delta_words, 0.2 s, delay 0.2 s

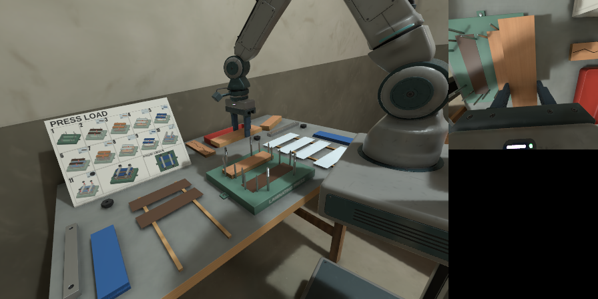R 37 264 719, 0 100 0, -60 0 80, 54. Base. Camera 404, -4 42 91, 99 10 0

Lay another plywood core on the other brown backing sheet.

R right 57 near 85 tipnear 1 cw 1 close 11 B500500500
